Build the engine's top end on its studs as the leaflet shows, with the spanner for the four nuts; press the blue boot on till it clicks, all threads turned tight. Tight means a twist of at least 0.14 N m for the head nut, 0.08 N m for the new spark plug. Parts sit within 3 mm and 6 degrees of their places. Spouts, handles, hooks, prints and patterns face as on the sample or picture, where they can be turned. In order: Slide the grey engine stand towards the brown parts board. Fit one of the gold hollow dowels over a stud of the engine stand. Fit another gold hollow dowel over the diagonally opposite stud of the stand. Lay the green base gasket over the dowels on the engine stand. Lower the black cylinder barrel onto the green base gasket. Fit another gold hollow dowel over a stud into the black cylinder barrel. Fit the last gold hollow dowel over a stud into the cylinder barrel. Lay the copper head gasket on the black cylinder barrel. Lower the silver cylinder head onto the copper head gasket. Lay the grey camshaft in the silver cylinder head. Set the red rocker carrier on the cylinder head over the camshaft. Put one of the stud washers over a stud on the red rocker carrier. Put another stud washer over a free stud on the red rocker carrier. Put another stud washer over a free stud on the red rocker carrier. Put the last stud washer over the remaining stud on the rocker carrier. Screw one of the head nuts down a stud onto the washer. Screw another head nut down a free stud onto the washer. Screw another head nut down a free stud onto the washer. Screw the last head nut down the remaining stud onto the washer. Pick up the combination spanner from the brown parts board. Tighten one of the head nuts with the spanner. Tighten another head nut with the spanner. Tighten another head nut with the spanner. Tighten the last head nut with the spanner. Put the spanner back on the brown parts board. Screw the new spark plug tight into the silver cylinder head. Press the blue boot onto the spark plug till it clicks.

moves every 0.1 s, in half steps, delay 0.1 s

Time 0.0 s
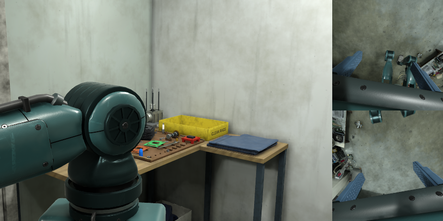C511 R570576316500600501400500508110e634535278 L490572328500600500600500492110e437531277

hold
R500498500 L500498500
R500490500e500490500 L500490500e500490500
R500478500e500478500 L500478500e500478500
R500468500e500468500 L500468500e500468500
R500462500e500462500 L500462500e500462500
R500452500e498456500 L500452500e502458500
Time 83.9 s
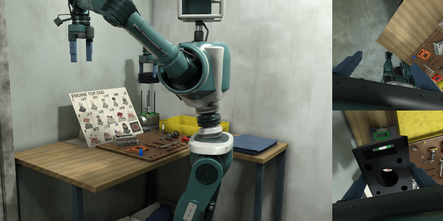C511 R471549788499600499576500435092e532516749 L422516582500600500522500598110e466476521

R500536524502518500500
R501522506
R500506498
R501494496502500498500
hold
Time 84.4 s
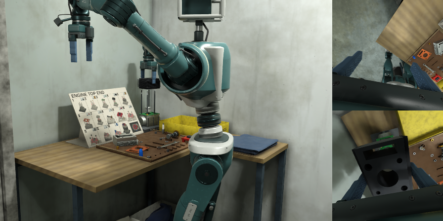C511 R470556792498600500570501429092e531518749 L422516582500600500522500598110e466476521

hold
R501488496500500500500
hold
R503492496
R503498496
R503502496
R501502496
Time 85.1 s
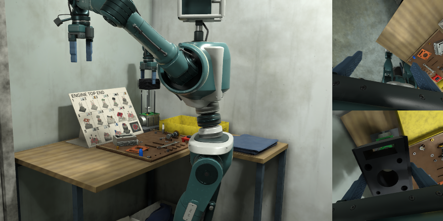C511 R471558792499600500570501428092e532519749 L422516582500600500522500598110e466476521

R501502496
R501500496
R500498498
hold
hold
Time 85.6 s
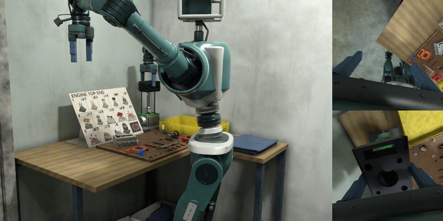C511 R470561792499600500570501428092e532520749 L422516582500600500522500598110e466476521

hold
R503502496
R503518496
R502540498
R500546500
R500546498
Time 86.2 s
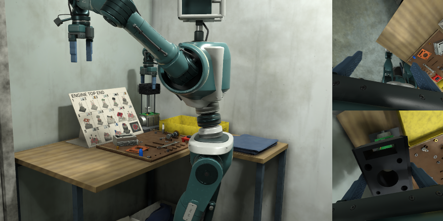C511 R471566791498600500570501428092e533521749 L422516582500600500522500598110e466476521

R501546496
R503546496
R502546498
R500546498
R502550498
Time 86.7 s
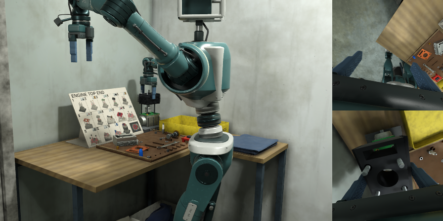C511 R470581791498600499570501428092e534525749 L422516582500600500522500598110e466476521

R500556498503498494500
R500554498
R502542498
R502530498e494502499
R500526498e492502499
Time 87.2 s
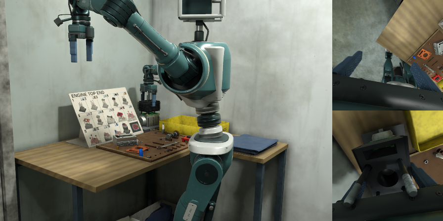C511 R470592791497600499570501429092e533528749 L423516581500600500522500598110e466476521

R500524498e494504497
R500524498e492506499
R500522498e492506499
Re496506499
R502516498
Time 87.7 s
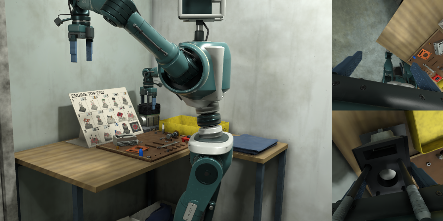C511 R470596791498600500570501429092e532528748 L423516581500600501522500598110e466475521

hold
hold
R500518498500500500510
R500512498500500500508
R502500500
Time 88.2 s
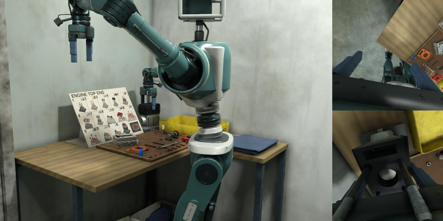C511 R470598791498600500570501429100e532529748 L423516581500600500522500598110e466476521

R502484500
R502478500
R500472500
R500458500
R500440500
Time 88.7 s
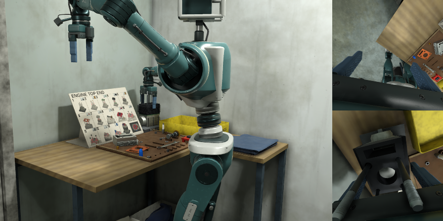C511 R470593791498600500570501429100e533527749 L422516581500600500522500598110e466476521

R500422500
R500416500
R500418500
R500426500
R500444500
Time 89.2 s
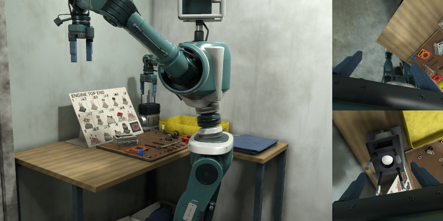C511 R471574791498600500570501429100e534523749 L423516581500600500522500598110e466476521

R500462500
R500482500
hold
hold
R503488494500500500460
